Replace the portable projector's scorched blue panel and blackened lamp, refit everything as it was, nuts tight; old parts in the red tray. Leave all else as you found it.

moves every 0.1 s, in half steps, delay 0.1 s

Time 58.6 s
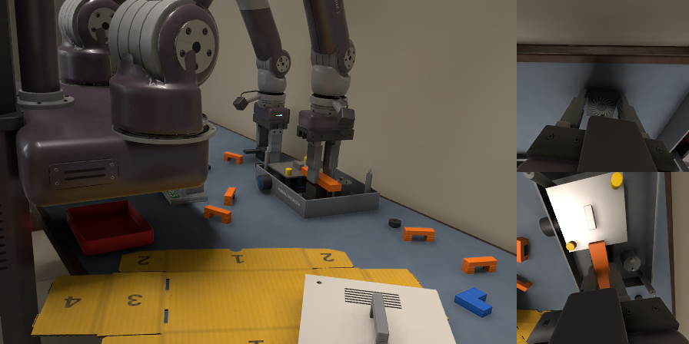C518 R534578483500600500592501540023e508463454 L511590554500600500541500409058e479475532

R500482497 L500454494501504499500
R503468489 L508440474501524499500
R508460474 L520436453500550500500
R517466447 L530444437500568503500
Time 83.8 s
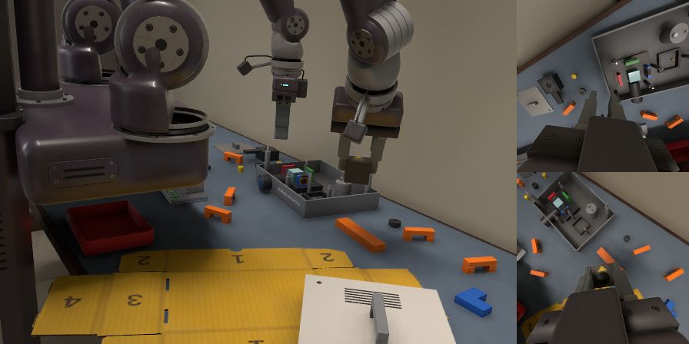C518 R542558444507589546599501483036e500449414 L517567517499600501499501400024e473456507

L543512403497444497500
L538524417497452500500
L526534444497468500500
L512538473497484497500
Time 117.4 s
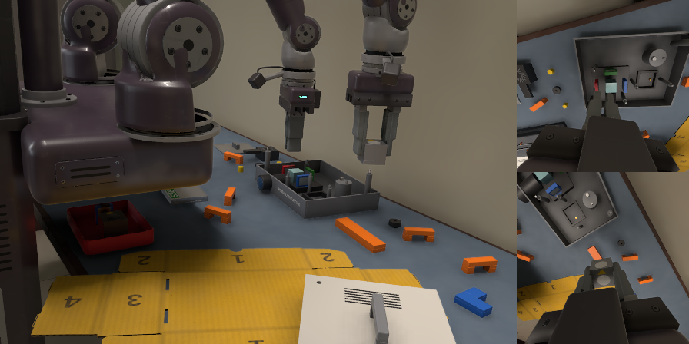C518 R549557460501600499599500512036e508450433 L520570510500600500513500401010e478458501

R446530582501470501500 L447496607501562501500
R449540579501470501500 L447502607501564501500
R453552572501474501500 L446506609501564501500
R466564553501480501500 L448512609503562500500
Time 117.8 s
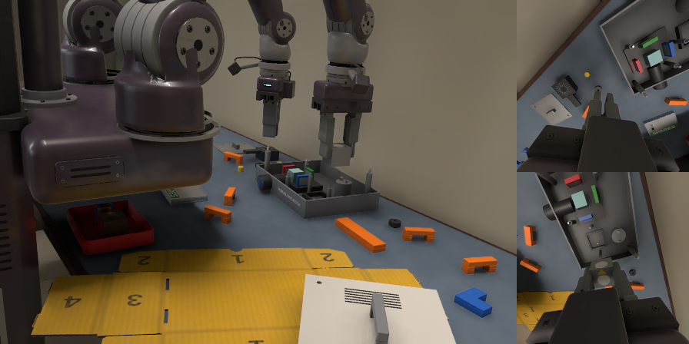C518 R538565477500600499594500533036e506454444 L509570533500600499466499406010e472456514

R477570533501488501500 L448514609503564500500
R489562514503494500500 L447520604503564503500
R496550504 L447524604504562501500
R499526499 L454528594503554500500
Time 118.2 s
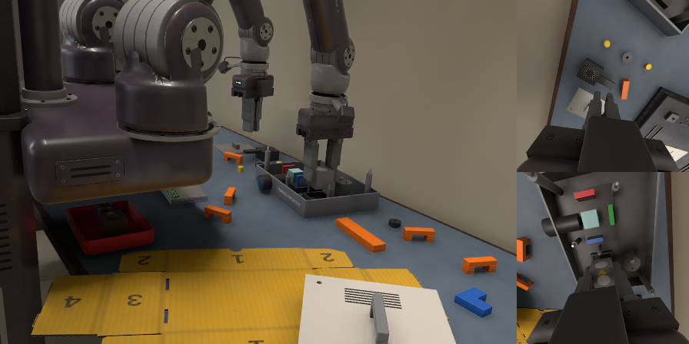C518 R534579484499600499591501541036e508463453 L498574557500600499427499432010e467459528

L459532580501548501500
L471538556503534500500
L484536531503518500500
L492522511503508500500
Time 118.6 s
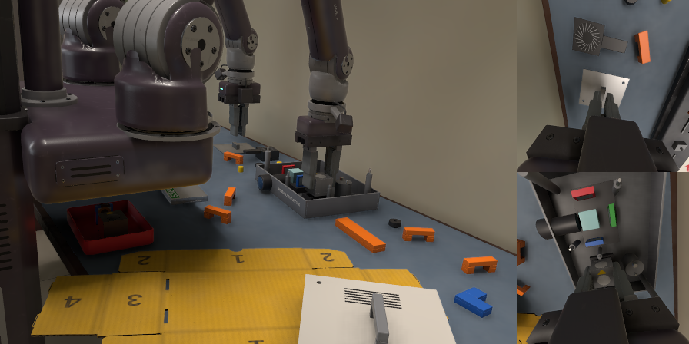C518 R534581484500600500591500541036e509465454 L491581572500600499410500457010e464466539

hold
hold
hold
hold
hold
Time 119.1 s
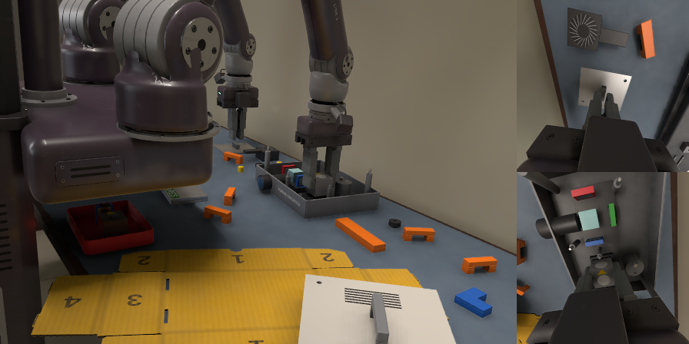C518 R534581484500600500591501541036e509465455 L490583573500600500409500459010e465469541

hold
R500498497 L500498497
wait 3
L500498497500500500513
hold
hold
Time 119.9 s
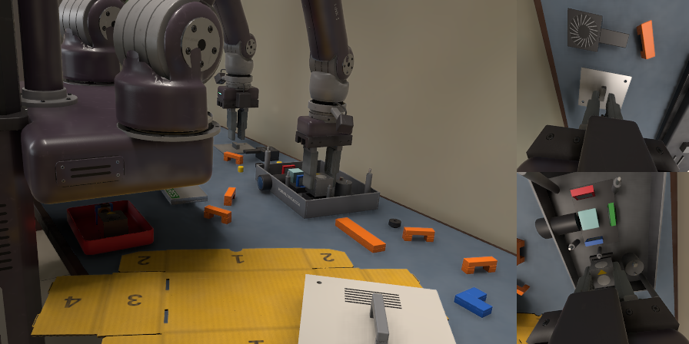C518 R534581484500600500591501541036e509465454 L491583572500600500409500459023e465469541

hold
R500500497 L499500499
R501504496499500499500 L499506499
R501508496 L500512497
R500514497 L500518497
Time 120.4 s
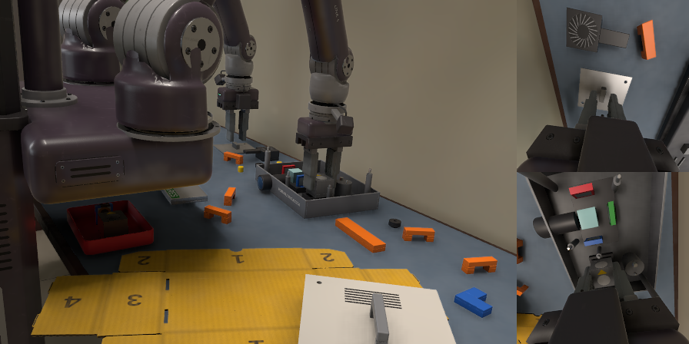C518 R534582483500600499591500541036e509466455 L490584572500600500409500459023e465469541

R499514499 L499518499500500500500
R500514497 L499516499
R500516497 L501510499
R500520497
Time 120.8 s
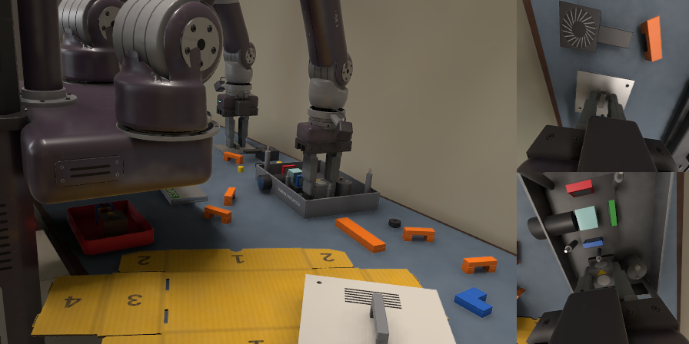C518 R534584483500600499591500541036e510467456 L490589572500600500409500459023e466472543

R500522497
R500526497
R500528497 L500500500
hold
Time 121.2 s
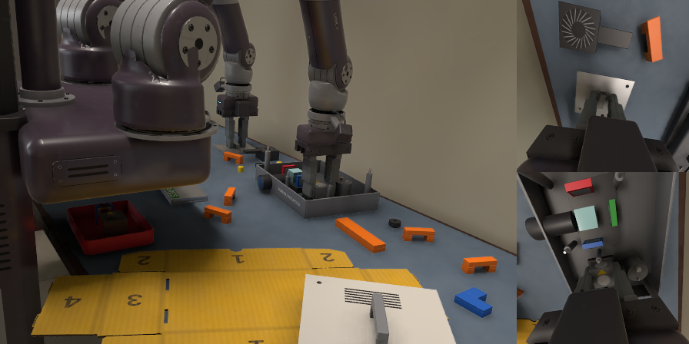C518 R534585483500600499591500541036e511468456 L490588572500600500409500459023e466473543

hold
hold
hold
hold
L504500501
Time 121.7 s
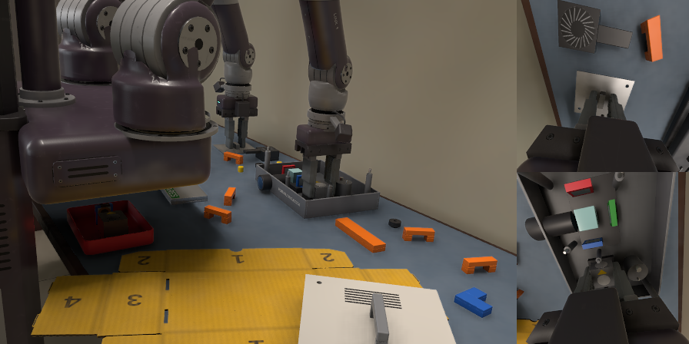C518 R534585483500600500591500541036e511468456 L490589572500600500409500459023e466473543

hold
hold
L503498500
hold
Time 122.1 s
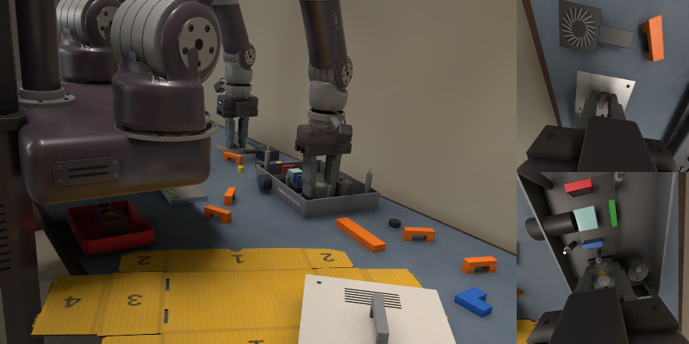C518 R534585483500600500591500541036e511468456 L490589572500600500409500459023e466473543

hold
R500514497 L503500500500500500477
R500502497
R500498497
R500496497
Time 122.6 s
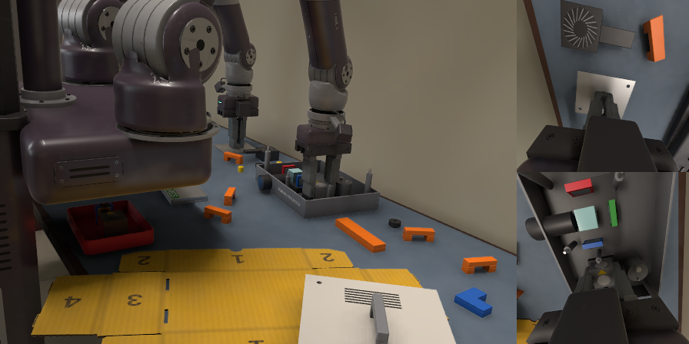C518 R534585483500600499591500541036e510468456 L491589573500600500409500459009e466473543

hold
hold
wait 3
L496498496
hold
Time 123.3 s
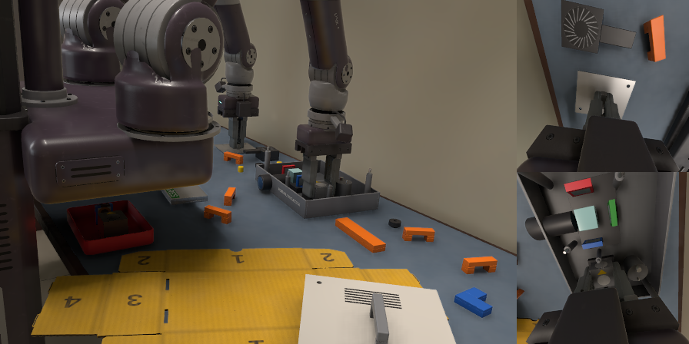C518 R534585483500600499591501541036e510468456 L491589573500600500409500459009e466473543

hold
hold
R500496497500502500514
L500498497
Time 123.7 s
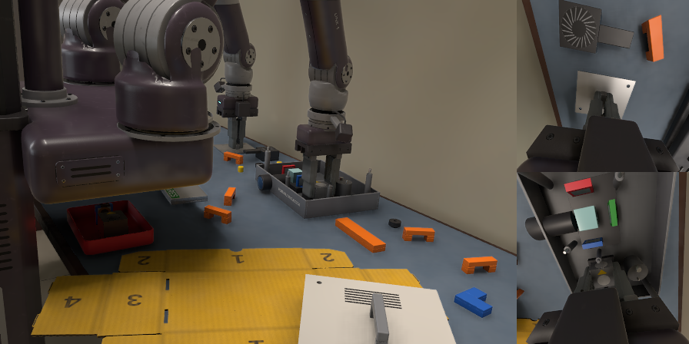C518 R534585483500600499591501541036e510468456 L490589572500600500409500459009e466473543

hold
hold
R499498499 L499496499
R499480499 L499478499
R500458494 L501454496
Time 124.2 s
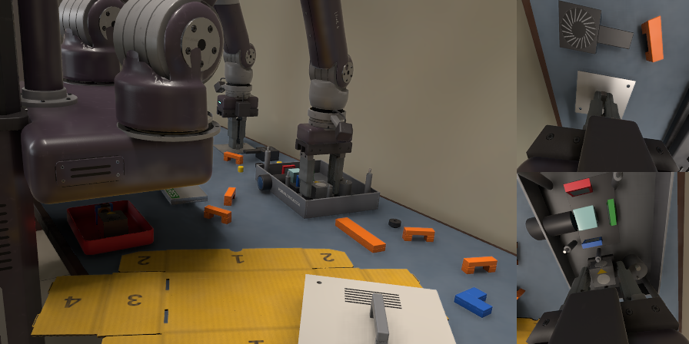C518 R534585483500600499592501540050e510468456 L490589572500600500409500459009e466472543

R508448472 L507432481
R517452444 L515420464
R525468425500498500500 L527426443
R529488412 L535440426
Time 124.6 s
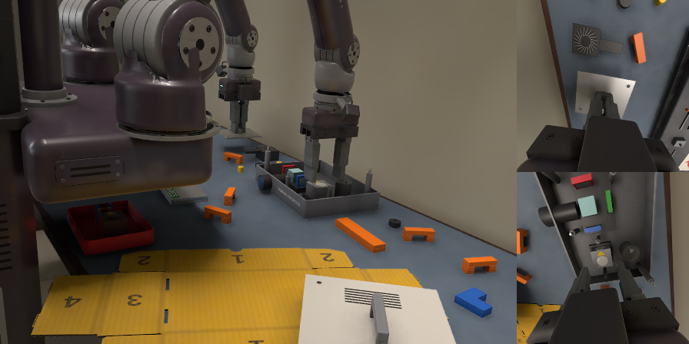C518 R536575477500600499592500540050e508460449 L492576569501600501409501458009e464463536

R532504406500500500500 L542454416
R534514405 L543462409
R531524413 L545470407
R524534423 L545476407
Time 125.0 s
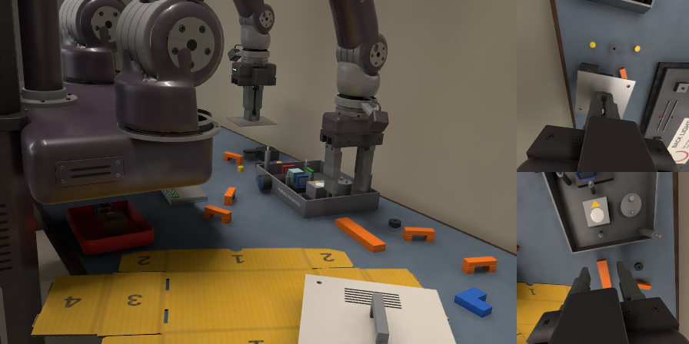C518 R543575458500600500591500541050e513457438 L501565552500600501409500458009e465455523

R516540449 L543484406
R509538473 L545488404
R503526489 L545494404
L545500404
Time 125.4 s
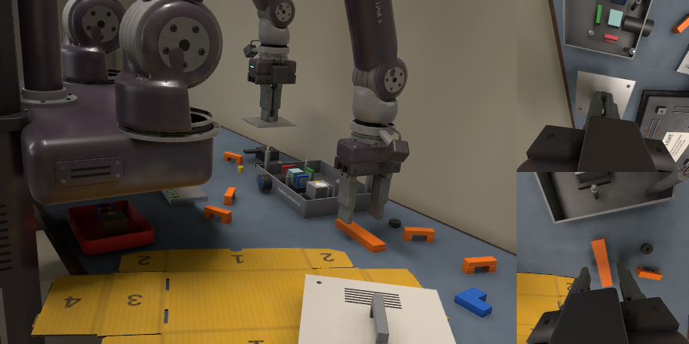C518 R547583447499600500591501541050e519462434 L511561532500600501409500458009e468452512

L545508404
L545516407
L538532420
L530546437
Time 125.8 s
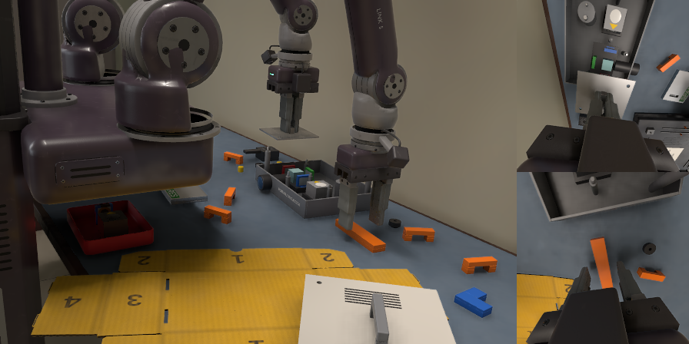C518 R547584446500600500591500541050e520463434 L521563511500600501409500459009e474454503

L518552461
L505548486
L499528496
L499508499
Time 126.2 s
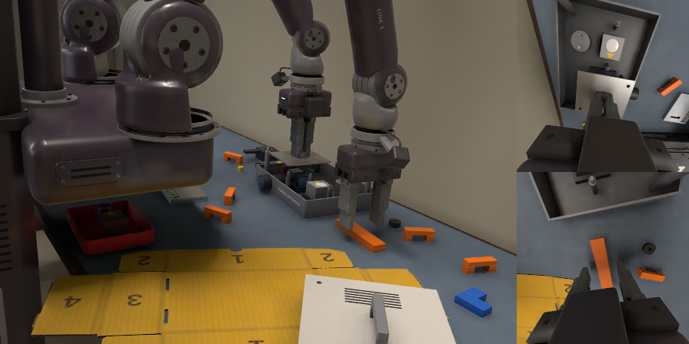C518 R547584446500600500591500541050e520463434 L525573503500600500409500459009e481461499

hold
hold
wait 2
R499498501 L497498503
hold
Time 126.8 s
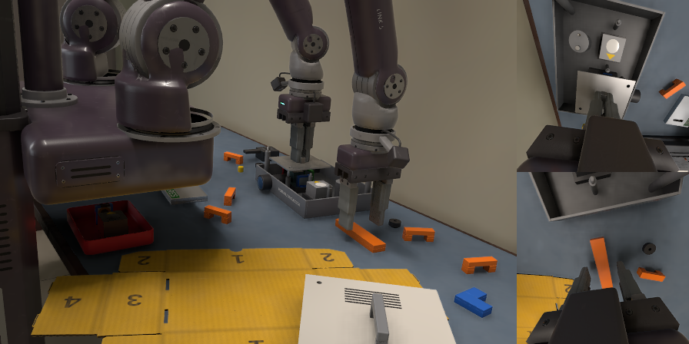C518 R547584446500600500591500541050e520463434 L525575503500600500409500459009e482462499

hold
R497498500
hold
R497500500501500499488
R497504500 L497500503
R497508500 L496500504500502500500
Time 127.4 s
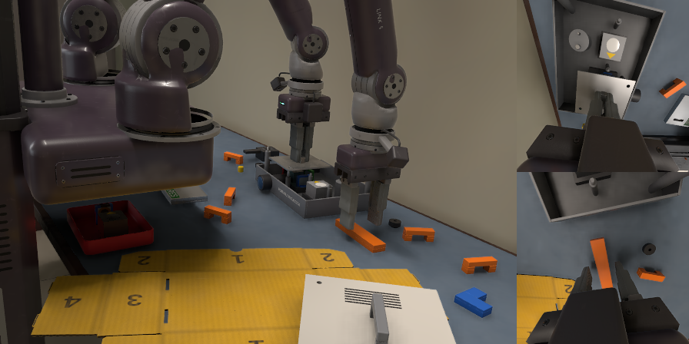C518 R547584447500600500591500541038e520463434 L525575503500600500409500459009e482462499

R499514501 L497502503
R499520501 L499504501
R497518500 L499508501
R497514500 L497512500
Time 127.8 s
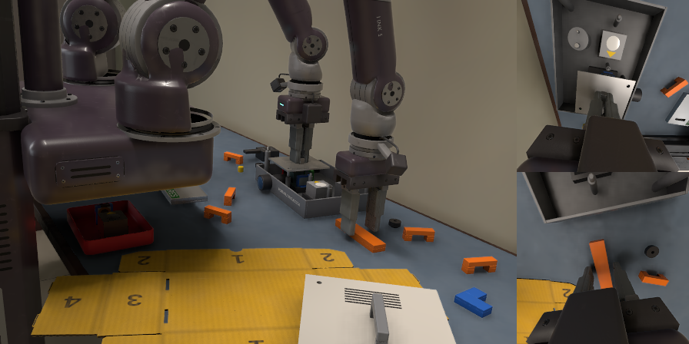C518 R547587447500600500591500541038e521466435 L525575504500600500409500459009e482463499

L497514500
L499514499
R500498500
hold
